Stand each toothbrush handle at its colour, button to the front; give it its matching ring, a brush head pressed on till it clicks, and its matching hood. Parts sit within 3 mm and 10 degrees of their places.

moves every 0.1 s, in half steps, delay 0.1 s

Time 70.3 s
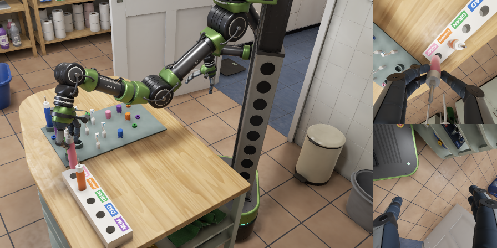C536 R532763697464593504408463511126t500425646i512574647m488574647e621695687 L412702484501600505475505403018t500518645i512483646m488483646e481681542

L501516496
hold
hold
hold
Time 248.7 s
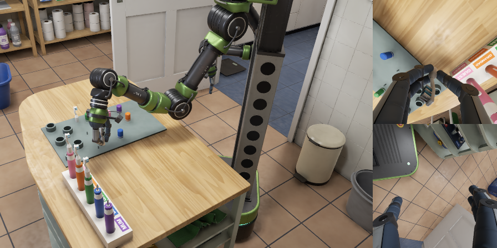C536 R532763697464593504408463511126t500425646i512574647m488574647e621695687 L436713502502600508475508403004t500510645i512489647m488489646e499703555

L535442386
L532444383500504500500
L528444381500504500500
L522446378500506500500
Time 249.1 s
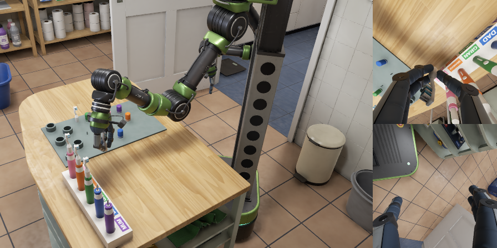C536 R532763697464593504408463511126t500425646i512574647m488574647e621695687 L441704485502600508473509404004t500510645i512489647m488489646e497696542

L518450377
L514454377500504500500
L510458376500504500500
L506462376498506500500
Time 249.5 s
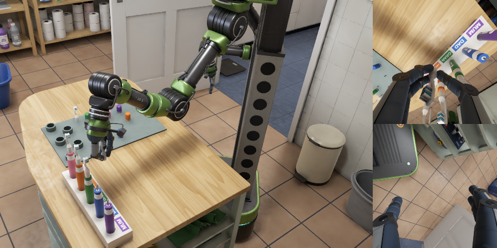C536 R532763697464593504408463511126t500425646i512574647m488574647e621695687 L444696461503600509470510405004t500510645i512489647m488489646e496684529

L501472383
L497484399498504502500
L498502427
L498514455500502502500
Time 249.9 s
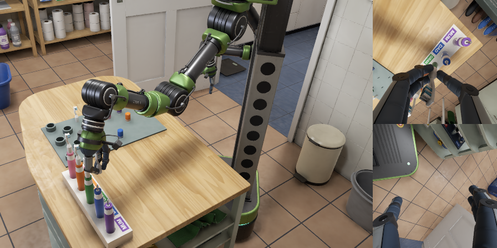C536 R532763697464593504408463511126t500425646i512574647m488574647e621695687 L444693443503600509468510406004t500510645i512489647m488489646e495670518

L499518480
L501512492
L502506498
hold
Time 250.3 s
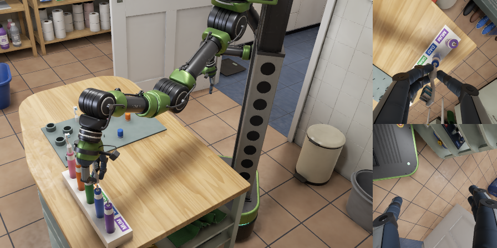C536 R532763697464593504408463511126t500425646i512574647m488574647e621695687 L443696440503600509467510406004t500510645i512489647m488489646e495669517

L502500502i500508497
hold
hold
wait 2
L501496504
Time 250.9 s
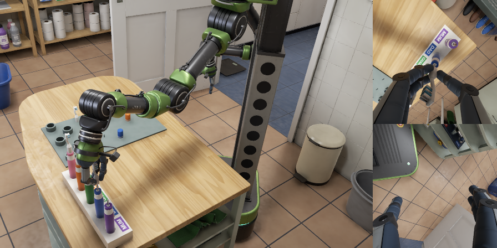C536 R532763697464593504408463511126t500425646i512574647m488574647e621695687 L443696440503600509467510406004t500510645i512489647m488489646e495669517

hold
hold
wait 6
Lt500492497i500509496m500507497
L504498503498500500500t500489495i500511495m500509496
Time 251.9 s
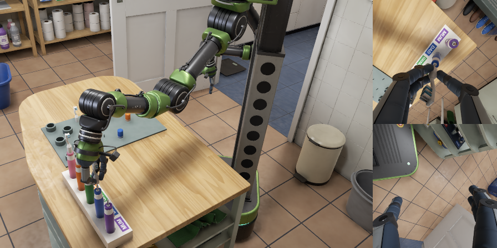C536 R532763697464593504408463511126t500425646i512574647m488574647e621695687 L443696440503600509467510406004t500510645i512489646m488489646e495669517

L504500503498500498500
L504504503m500509497
L502508502
L502510502
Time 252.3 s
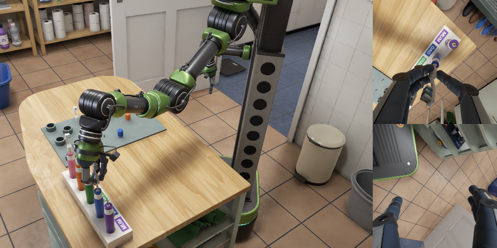C536 R532763697464593504408463511126t500425646i512574647m488574647e621695687 L443697440504600508467509406003t500510645i512490646m488490646e495670518

L502512502
L502512502498500500500
L501512504
L501512504496500501500
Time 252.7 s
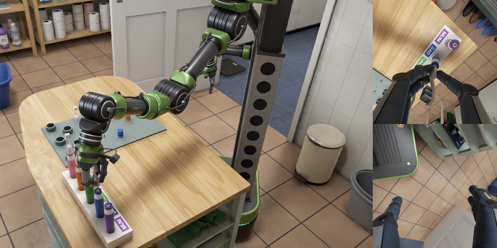C536 R532763697464593504408463511126t500425646i512574647m488574647e621695687 L443699441504600508467509406003t500510645i512490646m488490646e495671518

L503510504494500503500
L504510503494500503500
L503512504494500503500
L501516504
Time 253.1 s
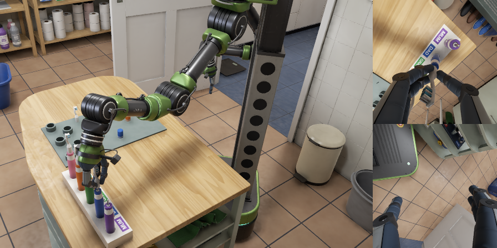C536 R532763697464593504408463511126t500425646i512574647m488574647e621695687 L444701441502600504467504406003t500510644i512490646m488490646e496674520

L502518502
hold
hold
hold
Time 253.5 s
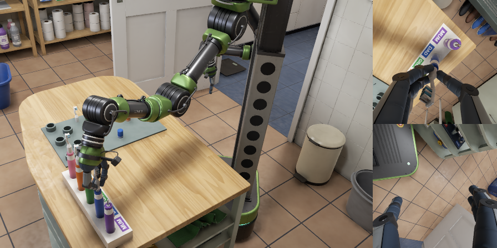C536 R532763697464593504408463511126t500425646i512574647m488574647e621695687 L443702441502600503467504406003t500510645i512490646m488490646e496675521

L504502503t500492497i500509497m500507498
L502500502t500497499i500503499m500503499
L502502502498500500500t500501500i500499500m500499500
L502508502498500502500t500502500i500498500m500498500
L503518504496500501500t500503500i500497500m500497500
L503526504496500503500t500504500i500496500m500496500
L503530504t500512500i500488500m500487500
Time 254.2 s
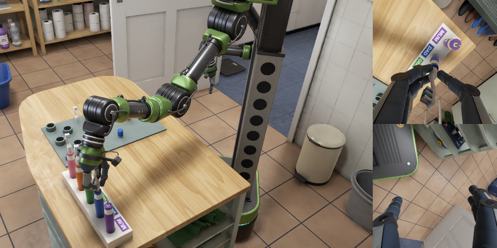C536 R532763697464593504408463511126t500425646i512574647m488574647e621696687 L444704441502600502467502406009t500513645i512487646m488487646e497678522

L502530502496500503500t500515500i500486500m500485500
L501530504t500511500m500489500
L502526502
L502520502
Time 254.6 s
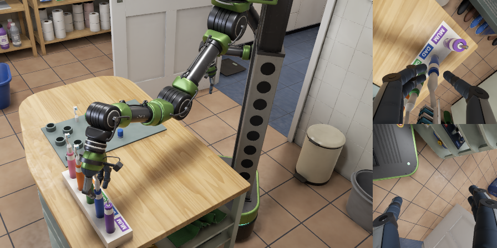C536 R532763697464593504408463511126t500425646i512574647m488574647e621695687 L443710441500600500467500406037t500528645i512473646m488473646e499681524

L502518502
L502518502
L502522502
L502526502
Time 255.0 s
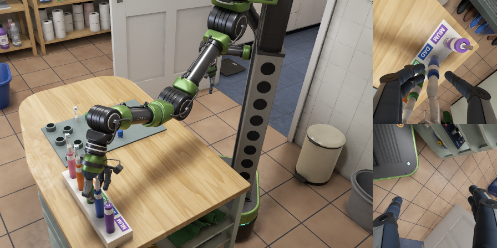C536 R532763697464593504408463511126t500425646i512574647m488574647e621695687 L443711441500600499467499406038t500528645i512472646m488473646e499681524

L502530502
L502536502
L502540502
L502530502
